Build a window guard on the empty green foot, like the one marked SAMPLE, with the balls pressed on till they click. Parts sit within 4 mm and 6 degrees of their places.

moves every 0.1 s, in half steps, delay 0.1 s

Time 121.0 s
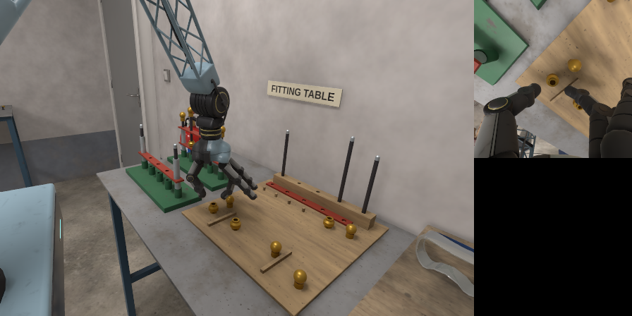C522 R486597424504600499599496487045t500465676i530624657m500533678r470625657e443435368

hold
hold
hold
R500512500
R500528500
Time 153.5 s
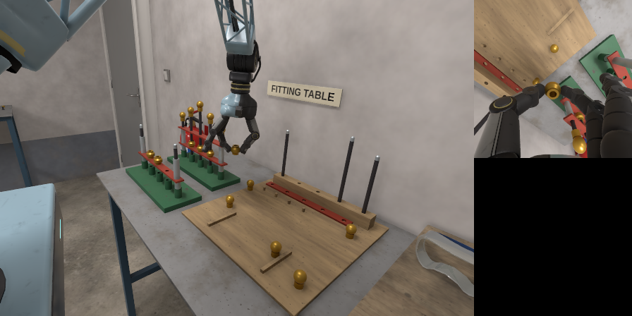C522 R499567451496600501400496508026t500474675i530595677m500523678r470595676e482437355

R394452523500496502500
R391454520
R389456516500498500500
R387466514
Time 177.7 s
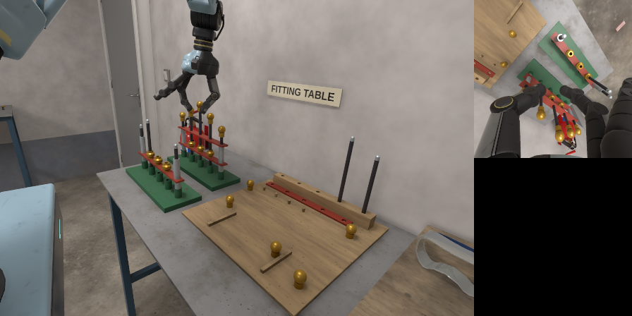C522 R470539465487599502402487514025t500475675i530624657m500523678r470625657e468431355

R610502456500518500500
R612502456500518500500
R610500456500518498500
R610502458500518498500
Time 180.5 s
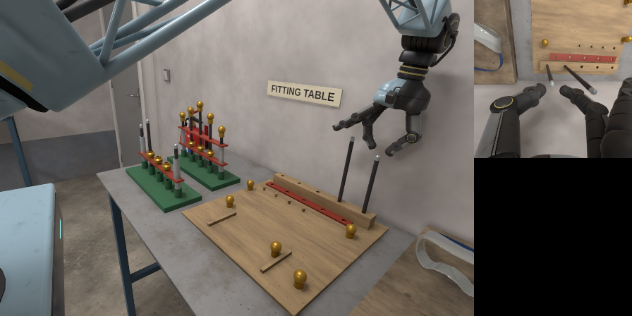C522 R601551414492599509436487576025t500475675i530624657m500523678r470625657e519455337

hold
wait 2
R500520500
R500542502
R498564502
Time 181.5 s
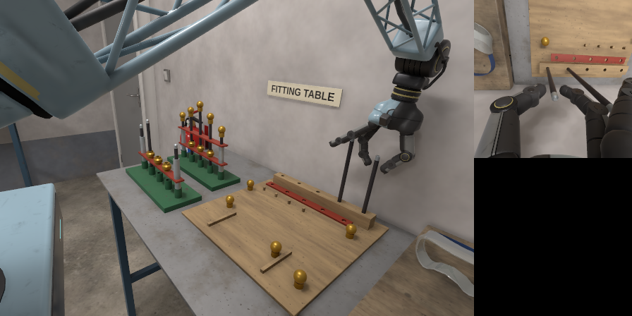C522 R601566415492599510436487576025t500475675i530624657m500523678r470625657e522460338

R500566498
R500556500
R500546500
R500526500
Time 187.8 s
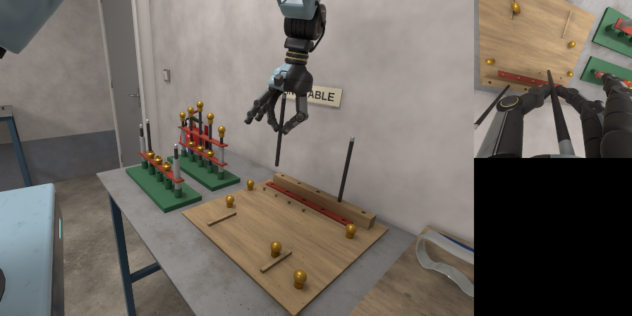C522 R532546435490599507419488558005t500485675i530598675m500513677r470597676e488429339

R387502534500488500500
R389502532500488500500
R389502532500488500500
R389502534500488502500
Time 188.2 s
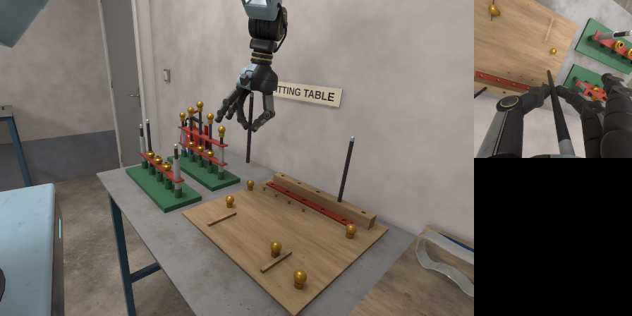C522 R509547442490599506415488551005t500485675i530598675m500513677r470597676e480427341

R387502534500490502500
R389502532500490502500e458496523
R389502532500488500500e458498525
R387500534500488500500e460502524
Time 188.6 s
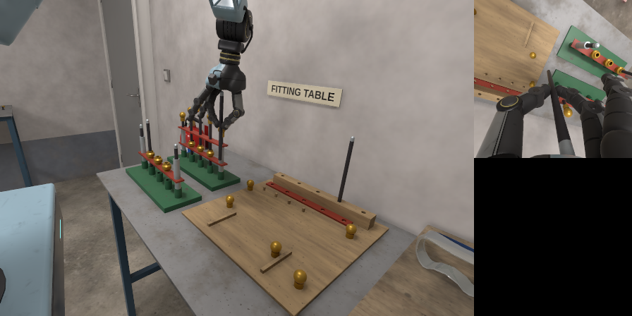C522 R484548450489599505411488543005t500485675i530598675m500513677r470597676e470425346

R389502534500488500500
R389504532500488502500
R389504532500488502500
R393504532500488502500
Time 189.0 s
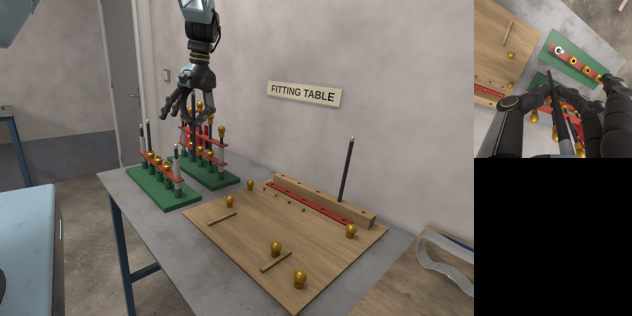C522 R461549457488599504407487535005t500485675i530598675m500513677r470597676e463427352

R401506531502490500500
R424514522502492500500
R451518513
R478512504500498502500
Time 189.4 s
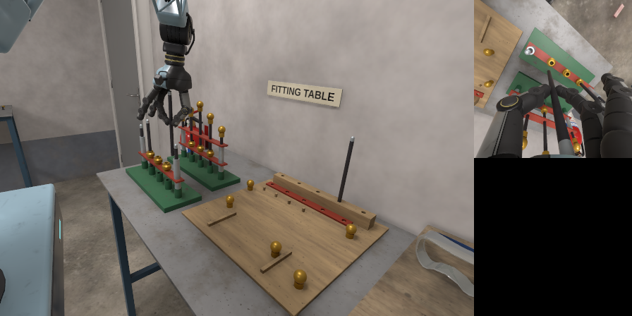C522 R446551462488599503405488530005t500485675i530598675m500513677r470597676e458428356

R494504501
hold
hold
hold
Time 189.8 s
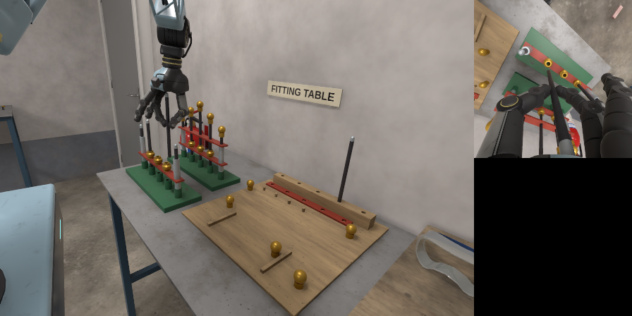C522 R444552462487599503405487530005t500485675i530598675m500513677r470597676e458429357

hold
R495502487500500498500
R491506475
R489508471500500498500
R491508477500500498500
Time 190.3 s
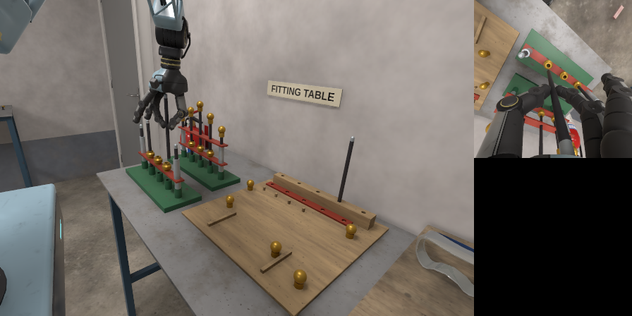C522 R443553460488599503405488530005t500485675i530598675m500513677r470597676e457428356

R497508486
hold
hold
hold
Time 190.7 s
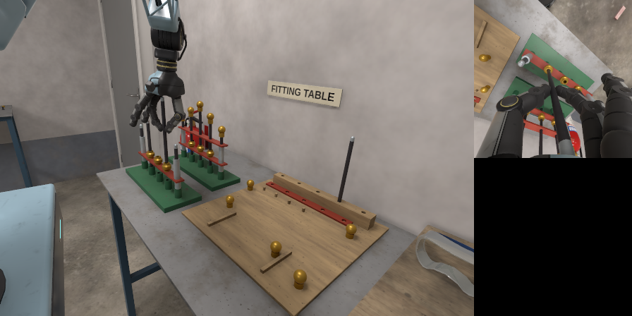C522 R442555457489599503405489530005t500485675i530598675m500513677r470597676e456427355

hold
R498502498
R498508498
R498512498
R500510498
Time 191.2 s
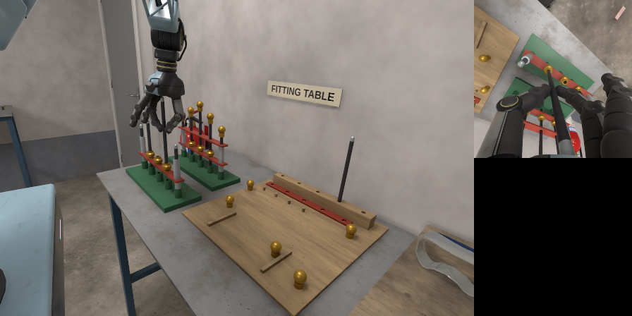C522 R442555457489599503405489530005t500485675i530598675m500513677r470597676e456427355

hold
R502500500
hold
R500500500
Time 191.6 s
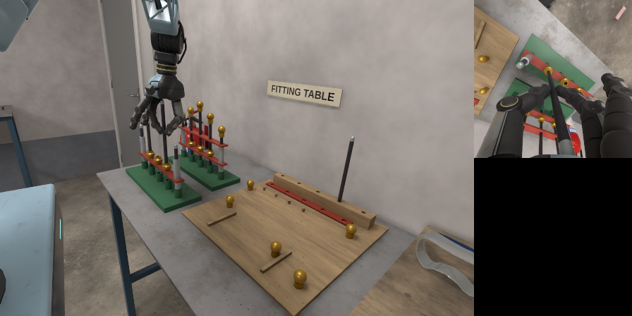C522 R442557456489599503405489530005t500485675i530598675m500513677r470597676e456428356

hold
hold
R500512500
R500524500
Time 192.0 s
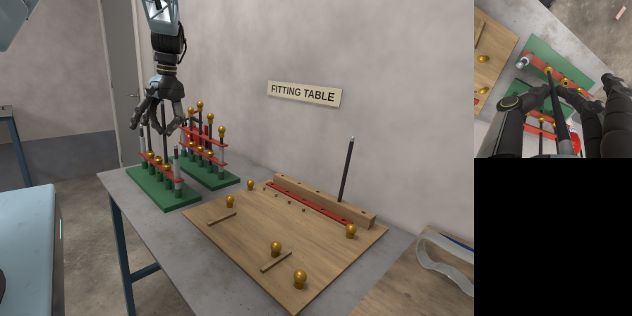C522 R442557456489599503405489530005t500485675i530598675m500513677r470597676e457428356

R502530500
R502524500
R500518498
R500514498
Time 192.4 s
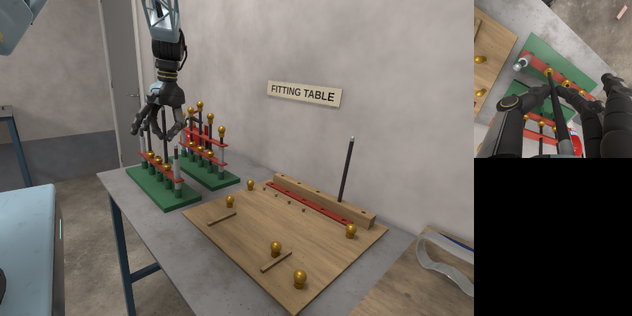C522 R442562457489599503405489530005t500485675i530598675m500513677r470597676e457430358

hold
hold
hold
hold
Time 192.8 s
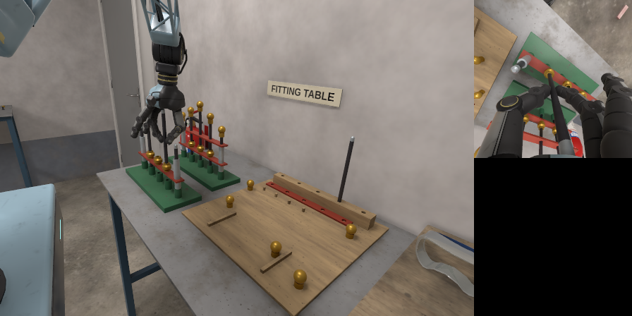C522 R442564456489599503405489530005t500485675i530598675m500513677r470597676e457430359

R500500500
hold
hold
R500500500
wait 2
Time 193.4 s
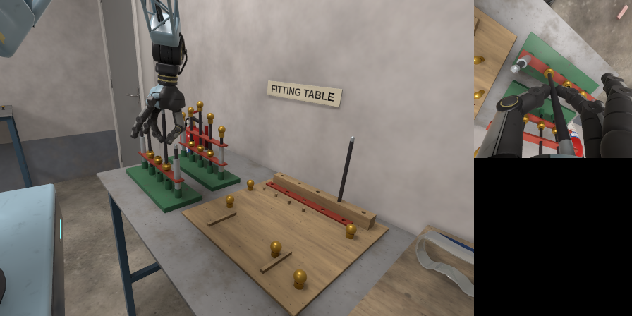C522 R442565457489599503405489530005t500485675i530598675m500513677r470597676e457431359

hold
R502512498
R502528498
R504538498
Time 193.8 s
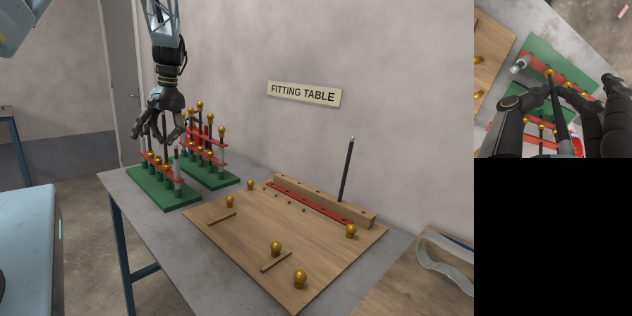C522 R442567456489599503405489530005t500485675i530598675m500513677r470597676e458431360

R502534500
R502530498
R500528500
R502530500
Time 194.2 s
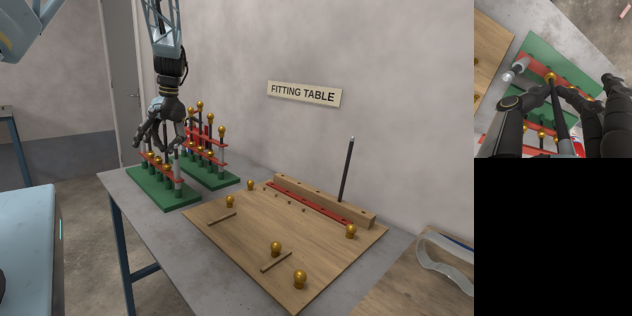C522 R443575456489599503405489530005t500485675i530598675m500513677r470597676e459435363

R502532498
R502530498
R500522498
hold
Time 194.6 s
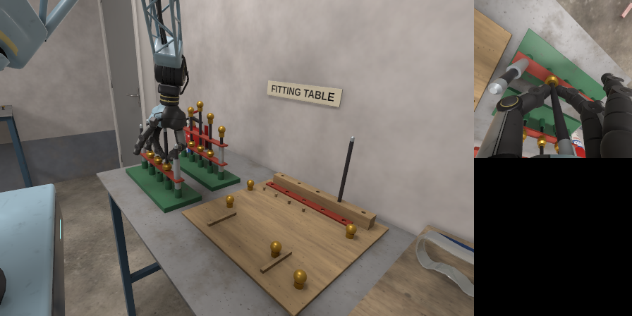C522 R443580456489599503405489530005t500485675i530598675m500513677r470597676e459437366

R500504498
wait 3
Rt500513495m500479491
Rt500499500m500499500
Rm500501500
hold
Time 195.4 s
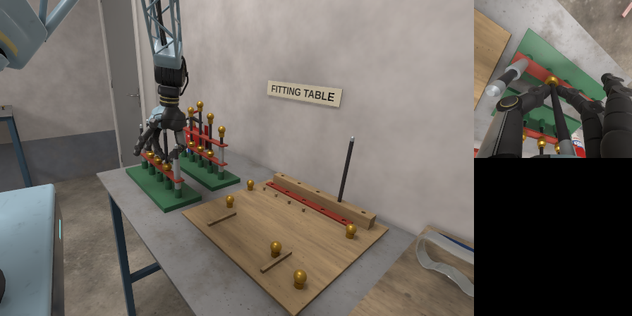C522 R443580456489599503405489530008t500484675i530598675m500515678r470597676e459437366

Rt500499500
Rm500500499
Rt500495500i500502499m500504500r500502499
Rt500492500i500514492m500508500r500514492
Rt500492501i500516490r500520488
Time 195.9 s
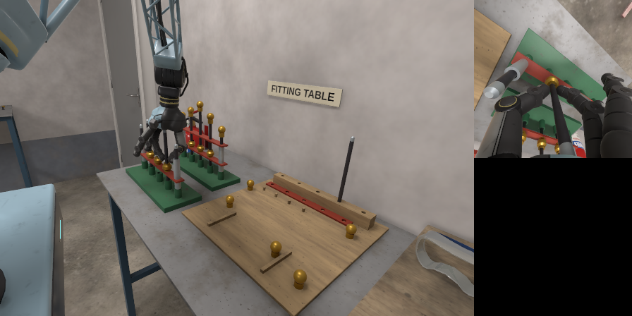C522 R443581456489599503405489530014t500480675i530599675m500518677r470598675e459437366

Rt500496501i500515490m500504501r500520487
Ri500513490
Ri500511491r500506495
Rr500505496
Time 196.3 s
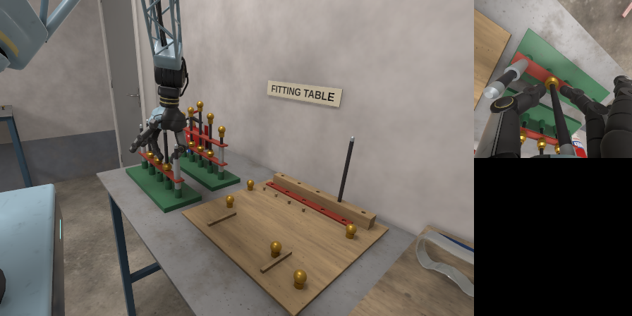C522 R443581456489599503405489530025t500475676i530616664m500523678r470618663e460437366

Ri500504496r500505496
Ri500502498
R500496500r500502498
R500478500r500502498
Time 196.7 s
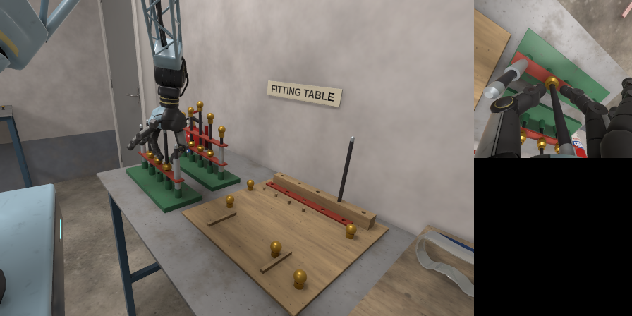C522 R443581456489599503405489530025t500475676i530624657m500523678r470623659e460437366

R500452500e488478481
R502420500r500503497
R500398500
R500386500
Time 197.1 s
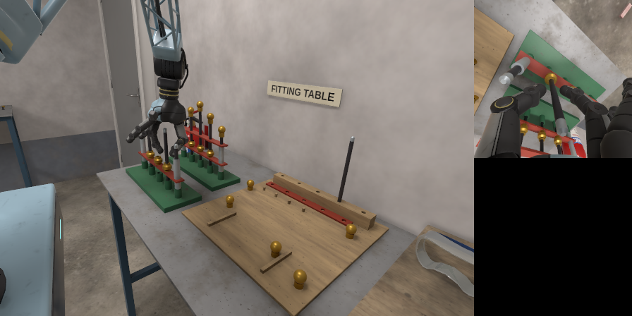C522 R443570456489599503405489530025t500475676i530624657m500523678r470622659e457431360

R502384498
R514388497
R534396494498502500500r500504496
R567426489498504500500
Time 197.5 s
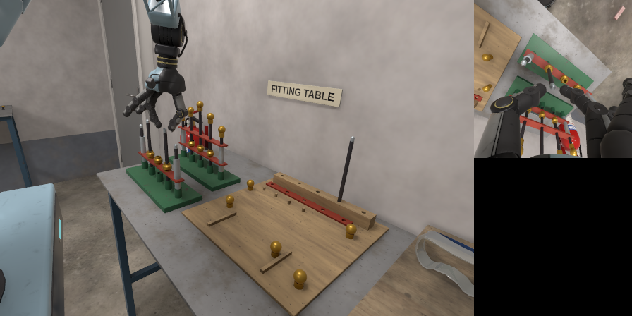C522 R443549456489599504405489529025t500475676i530624657m500523678r470622659e456425352

R595456484498504500500
R612484480498506500500
R618496479500506500500
R616500477500506500500
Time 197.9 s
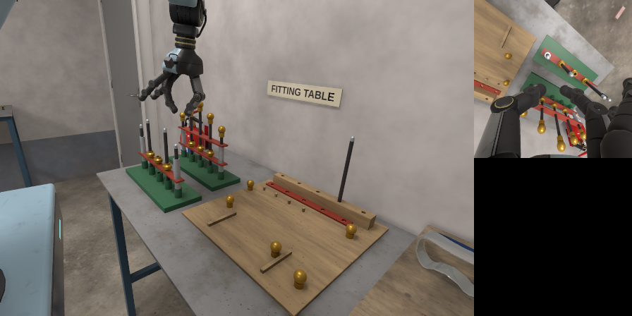C522 R463538453489599503406489533025t500475676i530624657m500523678r470622659e463422345

R616500477500506500500
R616500479500506500500
R616500479500506500500e533508492
R616500479500506500500
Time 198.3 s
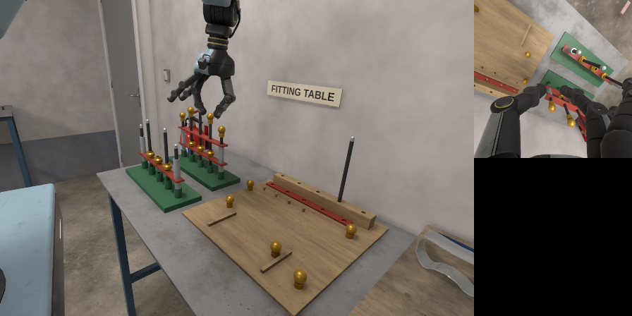C522 R484538449489599504408488536025t500475676i530624657m500523678r470622659e469423343

R616498479500506500500
R616500477500506498500
R616498479500508498500
R614500480500506500500
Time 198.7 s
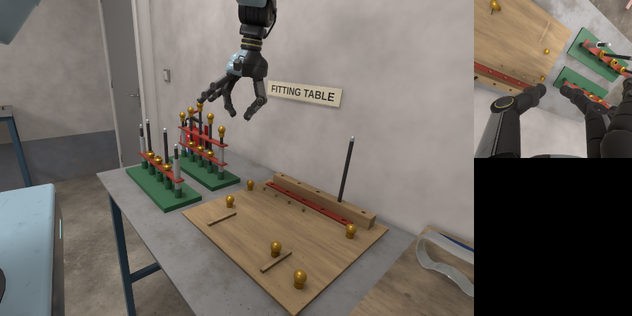C522 R507538445489599505409488540025t500475676i530624657m500523678r470622659e477425341

R614500480500506500500
R616500477500506500500
R616498477500506500500
R616500479500506498500
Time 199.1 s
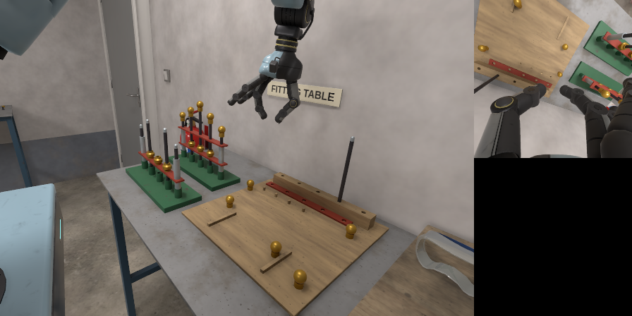C522 R531538440489599505411488544025t500475676i530624657m500523678r470622659e487430341

R616500479500506498500
R614500480500506500500
R614498480502506500500
R616500477502508500500
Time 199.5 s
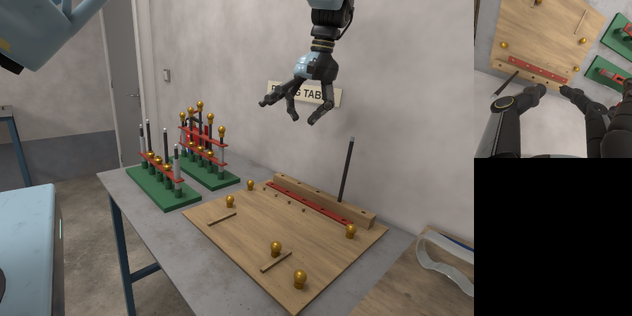C522 R557538436488599505413487548025t500475676i530624657m500523678r470622659e500440342

R614500478
R610506480500506498500
R603514481500506498500
R573522486
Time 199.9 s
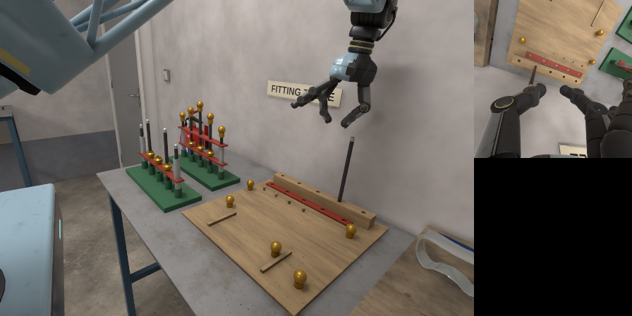C522 R577538432489599506415487551025t500475676i530624657m500523678r470622659e509449343

R543528491
R516520498
hold
R500500500
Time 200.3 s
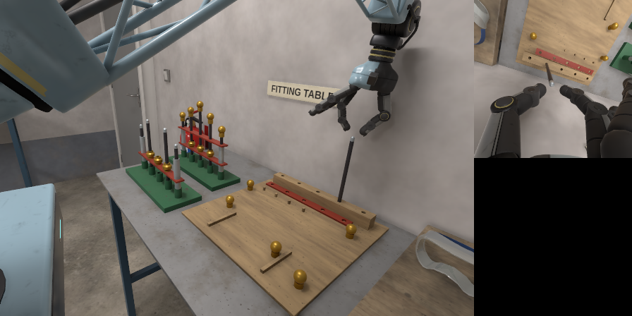C522 R588543430489599506416487552025t500475676i530624657m500523678r470622659e515456344

hold
R500500500500502500500
hold
hold
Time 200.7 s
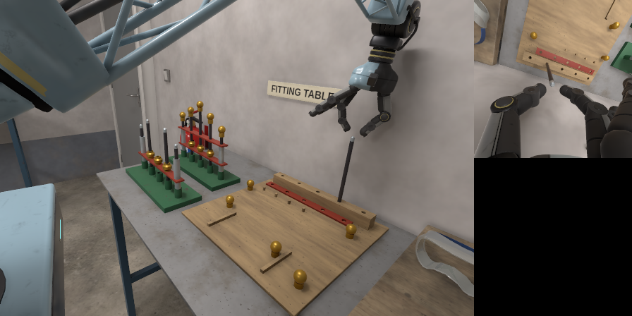C522 R588543430489599506416488553025t500475676i530624657m500523678r470622659e515456344

hold
hold
R500522500
R498546500
R498570500
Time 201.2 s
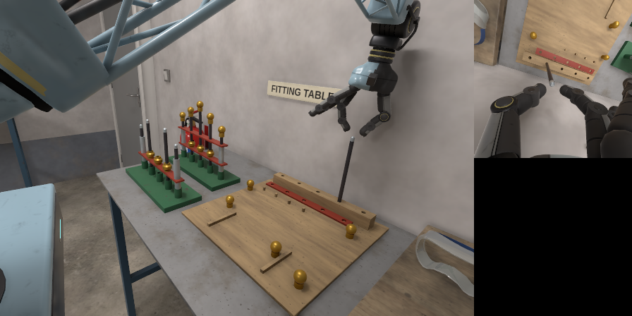C522 R588543430489599507416488553025t500475676i530624657m500523678r470622659e515457344

R500574500
R500576498
R500574500
R500574500
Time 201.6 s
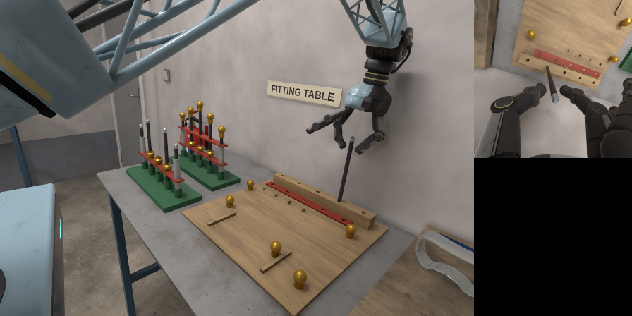C522 R588560430489599506416488553025t500475676i530624657m500523678r470622659e518462346

R500570500
R500562498
R500548500
R500526500e499508508
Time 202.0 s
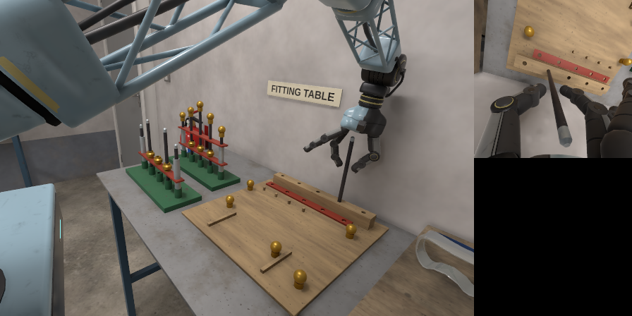C522 R588574430489599506416487553025t500475676i530624657m500523678r470622659e520466347

hold
hold
hold
hold
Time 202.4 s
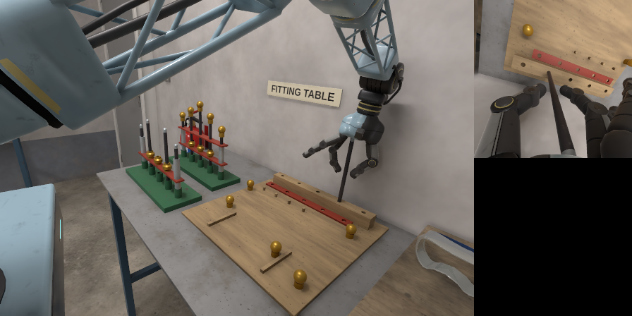C522 R588576430489599506416488553025t500475676i530624657m500523678r470622659e520467348

R500500500
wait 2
Rt500503500m500496500r500502498
Rt500505500m500494500
Rm500494500
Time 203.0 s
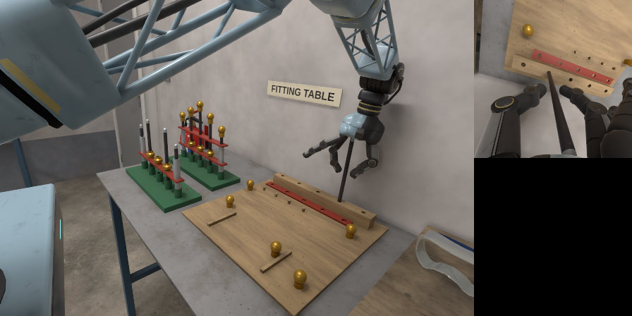C522 R588576430489599506416488553020t500477676i530624657m500520678r470621660e520467348

Rt500505500m500494500r500503497
Rt500505500m500494500
Rt500505500m500494499
Rt500499500m500494499
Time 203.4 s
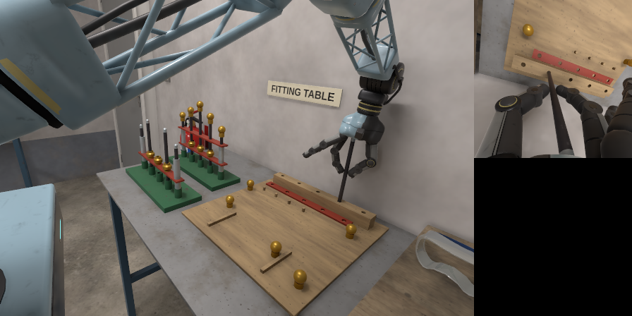C522 R588576430489599506416488553010t500482676i530624657m500515679r470620661e520467348

Rt500509496i500498502m500485493r500503498
Rt500519491i500496504m500470484r500499501
Rt500528486i500492506m500461476r500495504
Ri500492506r500492506
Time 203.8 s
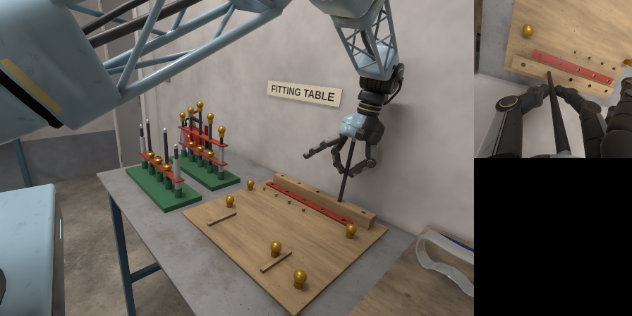C522 R588576430489599506416488553005t500483675i530620661m500512677r470620662e520467348

Ri500492506r500492506
Ri500492505r500492506
Ri500492505r500492505
Ri500492505r500493504
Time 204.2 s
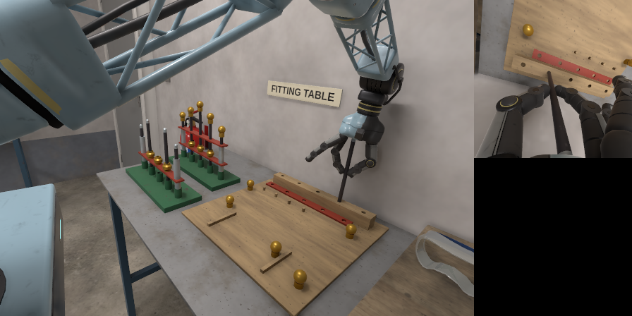C522 R588576430489599506416488553005t500484675i530610668m500512677r470609669e520467348

Ri500493504r500496503
Ri500493504r500494503
Ri500493504r500496502
Ri500494503r500502499
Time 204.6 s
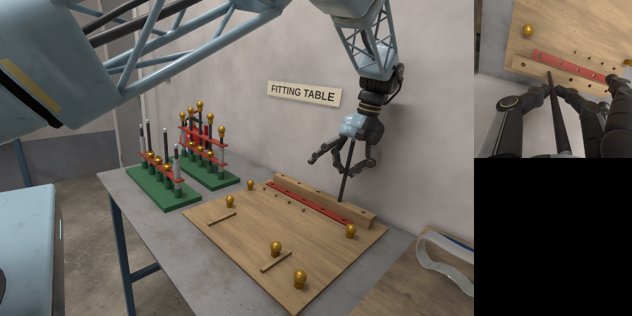C522 R588576430489599506416488553005t500484675i530602672m500512677r470603674e520467348

Ri500494503
R500496500
hold
hold
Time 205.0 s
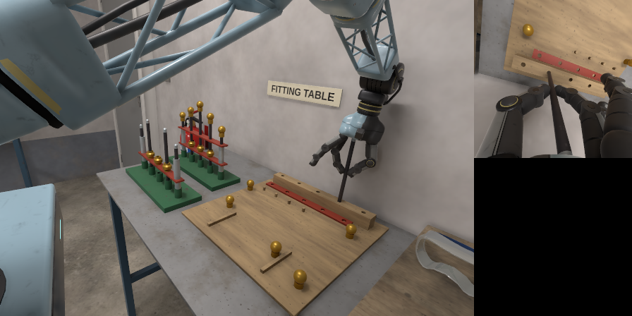C522 R588576430489599506416488553005t500484675i530596675m500512677r470606672e520467348

hold
R500476498
R498452498
R490426501500498500500
R475418507500496500500
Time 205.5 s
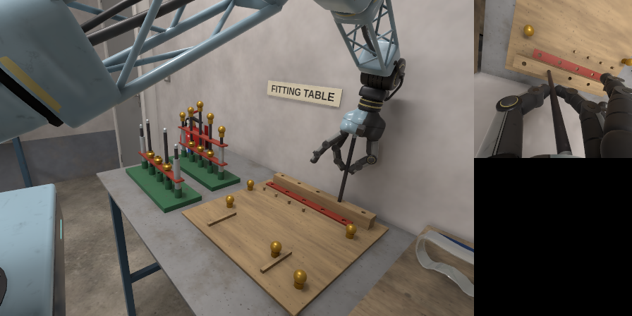C522 R588570430489599506416488553005t500484675i530596675m500512677r470606672e518463347

R442434518500492500500
R410456526500488500500
R393474530500486500500
R391478532500486500500
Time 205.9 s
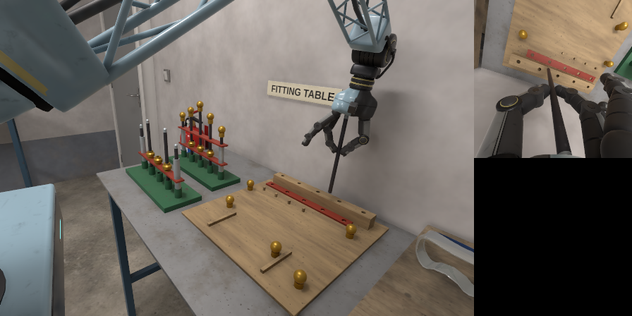C522 R577559433489599506414488549005t500484675i530596676m500512677r470606672e512455346

R391480530500486502500
R391480530498486502500
R393480532498486500500
R391480532500486500500
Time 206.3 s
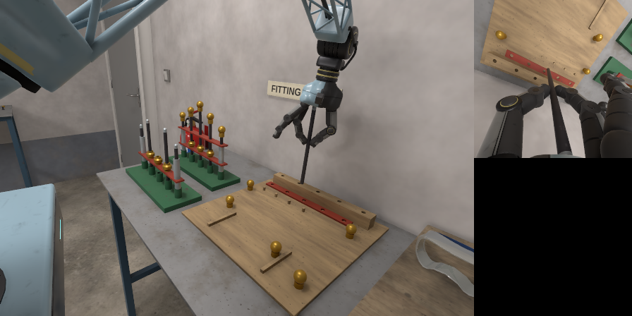C522 R555555439489599505409488540005t500484675i530596676m500512677r470606672e503445346

R391480532500486502500
R391480530500486502500
R393480530500486502500
R391480532500486500500
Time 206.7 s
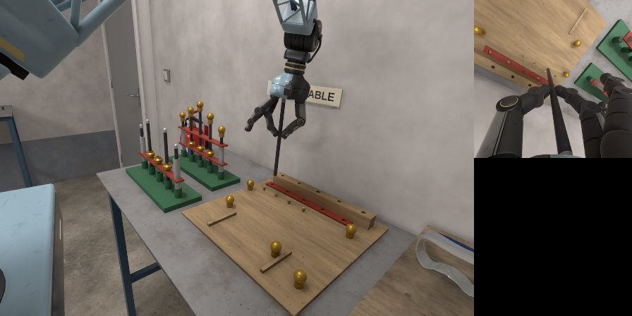C522 R534552446488599504406488531005t500484675i530596676m500512677r470606672e493439348

R391480530500486500500
R391482532500486502500
R391482530500486502500e454484517
R393482530500486500500e454486517
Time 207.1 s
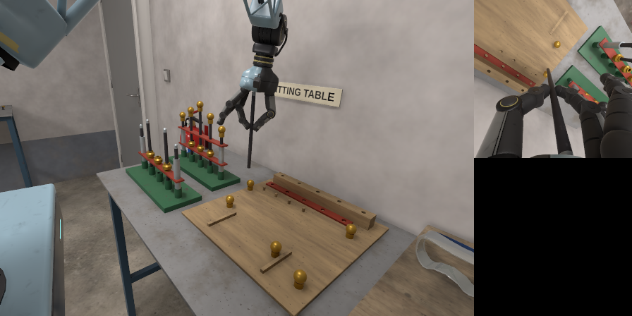C522 R511548452488599503403488521005t500484675i530596676m500512677r470606672e485435349

R391480532500486500500e456488517
R391480530500486502500
R393480530500488502500
R391482530500486500500
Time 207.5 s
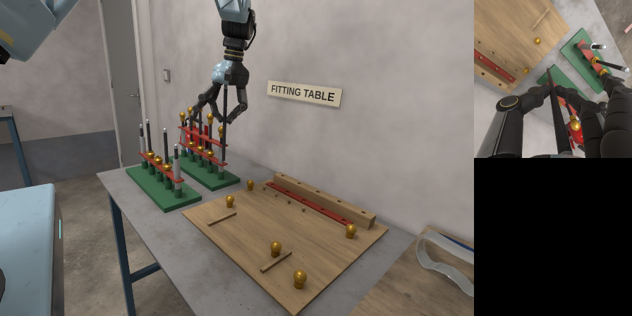C522 R489545459488599502402487512005t500484675i530596676m500512677r470606672e475432353

R391482532500486500500
R393482532500486500500
R393484532500486502500
R391488530500486502500
